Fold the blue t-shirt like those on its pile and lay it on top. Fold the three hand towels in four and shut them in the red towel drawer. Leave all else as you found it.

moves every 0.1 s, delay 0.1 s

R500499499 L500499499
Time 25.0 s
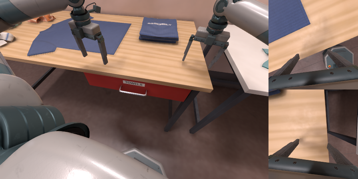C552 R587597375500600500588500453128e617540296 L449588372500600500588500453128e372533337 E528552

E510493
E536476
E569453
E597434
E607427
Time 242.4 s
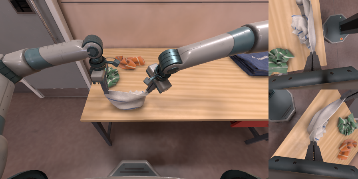C550 R522620351485595529455468583003e612529328 L461619347500600497500497400003e381561324 E500550

R509463503501518500500 L501463509511500500500
R508462503501517500500 L501463509511500500500
R508462503501517500500 L501461509511500500500
R507461503501517500500 L500461509511500500500
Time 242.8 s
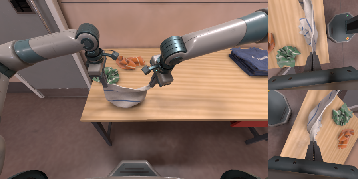C550 R525608352491594532473466590003e612521325 L462607351501600509500509400003e380555324 E500550

R506460503501516501500 L500461509511500500500
R506460503502512501500e499475490 L500460509510500500500
R506459504503507500500e502475488 L501460509509500500500e501469499
R506459505504504500500e503476487 L502459509508500500500e501461498
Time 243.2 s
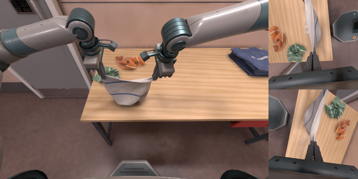C550 R527596354496594535489465593003e612513323 L462595354501598521500521402003e380548324 E500550

R506459505505502500500 L502459509507500500500e502462497
R505458506505502500500 L502458508507500500500
R505457506505502500500 L502458509507500500500
R505456507505502500500 L502457509508500500500
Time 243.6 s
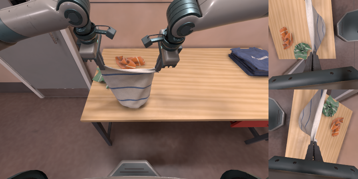C550 R529583356497592539493461592003e613505318 L462582357501596529500529404003e380536323 E500550

R505456507505502500500 L502456509508500500500e505469496
R505455508505502500500 L502455508508500500500e505463493
R505455508504502500500 L503454508508500501500e504462492
R504454509505502500500 L503454508508500500500
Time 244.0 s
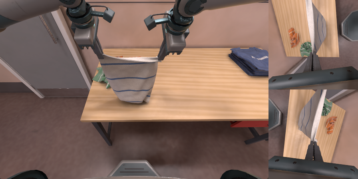C550 R530569358498590544495456590003e615499313 L463569360501593536500536407003e382526322 E500550

R504454509505502500500 L502454509508499500500
R504453510505502500500e499482488 L502453509507499500500
R504452510505502500500e498482487 L502452509507500500500e507470492
R504452510505502500500e497482488 L503451508508500500500e507464488
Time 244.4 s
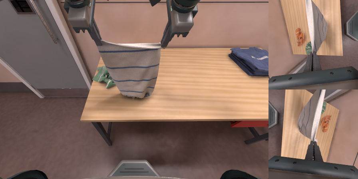C550 R531554362498587548497452587003e615493309 L464554363501590544500544410003e383517320 E500550

R504452510505502500500e496484490 L504451508508500500500e507465488
R503451510505502500500e494485491 L503451508508500501500e508470490
R502453511505502500500e493485492 L503452508507500500500
R502457510504502500500 L503456508507500500500
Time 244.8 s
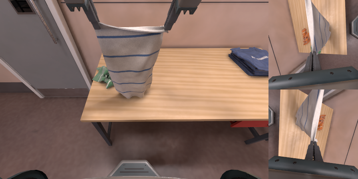C550 R532539366499585553498447585003e614488305 L465539367501586550500551414003e385506317 E500550

R501462509504501500500 L503461506506500500500
R501468507503501500500 L502468505505500500500
R501474505503501500500 L502474503504500500500
R501483503 L501483502
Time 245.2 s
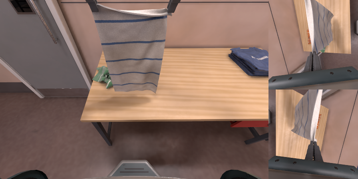C550 R533526369500583556500444583003e612484303 L466526369501583556500556417003e388500315 E500550

hold
hold
hold
hold
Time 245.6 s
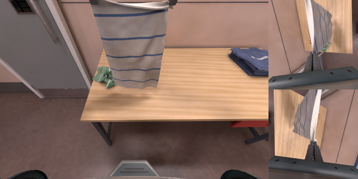C550 R533522370500582557500443582003e611483303 L466522370501582557500557418003e389498314 E500550

L500499498
hold
hold
L500499498
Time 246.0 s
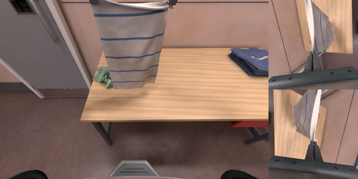C550 R533522370500582557500443582003e611483302 L466522370501582557500557418003e389498314 E500550

hold
L501499498
hold
hold
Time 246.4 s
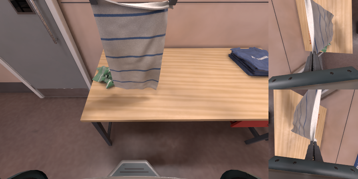C550 R533523370500582557500443582003e611483302 L466522370501582557500557418003e389498314 E500550

L500499498
hold
hold
hold
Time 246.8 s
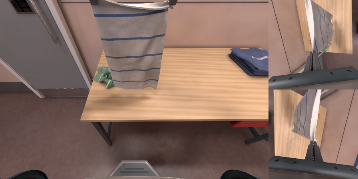C550 R533523370500582557500443582003e611483302 L466522370501582557500557418003e389498314 E500550

hold
B501497500
B505491500
R501499499 B509482500
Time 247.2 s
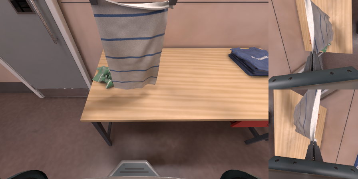C550 R533522370500582557500443582003e612483303 L466522369501582557500557418003e389498314 E500550

B513474500
B517466501
L505499500501499501500 B521458501
L502498499 B525452501
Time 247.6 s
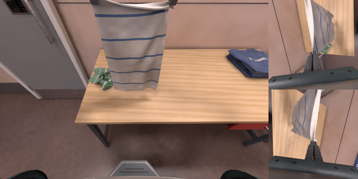C550 R533522370500582557500443582003e613483303 L467522370501582557500557418003e390498315 E500550

B527447500
B529443500
B531439501
B533436501
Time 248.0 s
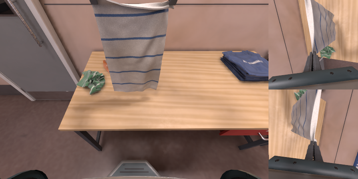C550 R533522370500582557500443582003e612483303 L466522370500582558500558418003e390498314 E500550

B533434500
B533434500
L501499498 B533435501
B532436501
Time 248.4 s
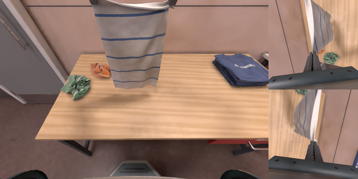C550 R533523370500582557501443582003e611483302 L466522370500582558500558418003e389498314 E500550

B531439501
B529444500
B526449500
B523454500
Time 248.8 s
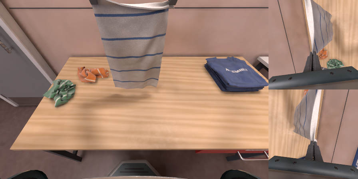C550 R533523370500582557501443582003e611482302 L466522369500582558500558418003e388498314 E500550

B520460501
B516468501
B512476500
B508484500
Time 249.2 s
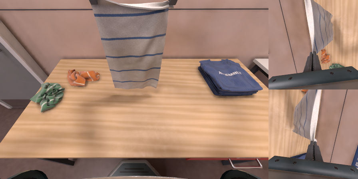C550 R533523370500582557501443582003e610482302 L466522369500582558500558418003e388498314 E500550

hold
hold
hold
hold
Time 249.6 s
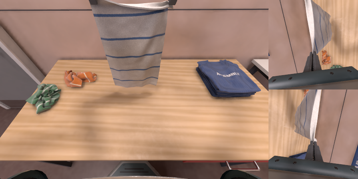C550 R533523370500582557501443582003e611482302 L466522369500582558500558418003e388498314 E500550

hold
hold
hold
hold
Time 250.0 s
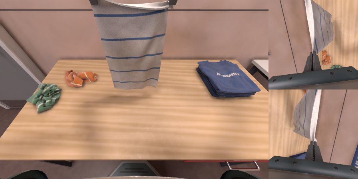C550 R533523370500582557501443582003e611483303 L466522370500582558500558418003e389498314 E500550

hold
L499499498
hold
hold
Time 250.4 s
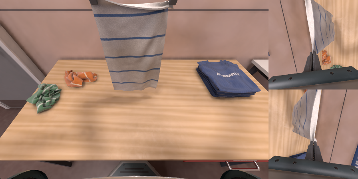C550 R533522370500582557500443582003e611483303 L466522369500582558500558418003e389498314 E500550

hold
hold
hold
hold
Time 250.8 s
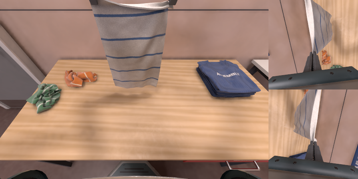C550 R533522370500582557500443582003e611483302 L466522370500582558500558418003e389498314 E500550

hold
hold
hold
hold
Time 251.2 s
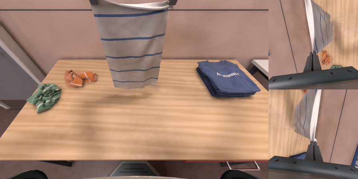C550 R533522370500582557500443582003e611483303 L466522370500582558500558418003e389498314 E500550

hold
hold
hold
hold
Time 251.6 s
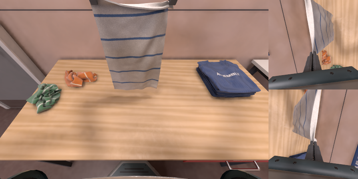C550 R533522370500582557500443582003e611483303 L466522370500582558500558418003e389498314 E500550

hold
hold
hold
hold
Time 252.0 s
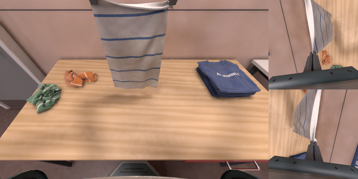C550 R533522370500582557500443582003e611483303 L466522370500582558500558418003e389498314 E500550

hold
hold
hold
hold
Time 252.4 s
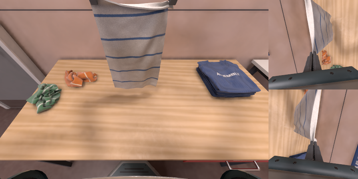C550 R533522370500582557500443582003e611483303 L466522370500582558500558418003e389498314 E500550

hold
hold
hold
hold
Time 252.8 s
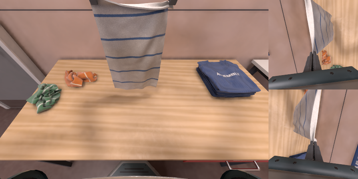C550 R533522370500582557500443582003e611483303 L466522370500582558500558418003e389498314 E500550

hold
hold
hold
hold
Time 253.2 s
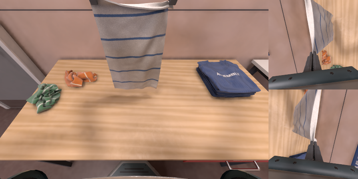C550 R533522370500582557500443582003e611483303 L466522370500582558500558418003e389498314 E500550

hold
hold
hold
hold
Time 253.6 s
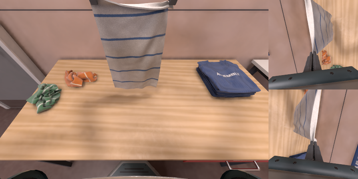C550 R533522370500582557500443582003e611483303 L466522370500582558500558418003e389498314 E500550

R497500506 L496499506
R493501514 L492499514
R488503523 L487500524
R483504530 L482501531
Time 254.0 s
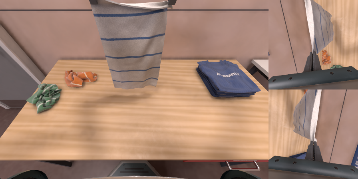C550 R532523372500582557500443582003e610483304 L465522371500582558500558418003e389498315 E500550

R480505534 L479503535
R478506536 L476504537
R479509534e472506521 L476506535
R480510532 L477507533
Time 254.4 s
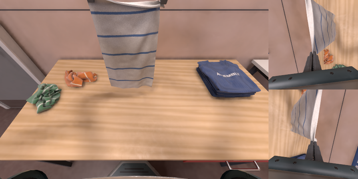C550 R527524382500582557501443582003e603484310 L460523382500582557500557418003e387502316 E500550

R482512527 L480509528
R484513523 L482510524501500501500
R488514517 L485511518
R490515512 L488512513
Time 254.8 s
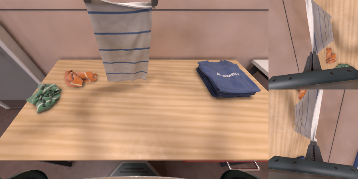C550 R520528392500582557500443582003e595486315 L453526392500582557500557418003e385507316 E500550

R494515507 L492513508
R497516502 L496514502500500500500e496508501
R500518495499500500500 L499517495499500500500e494507499
R501521488 L500519488498500500500
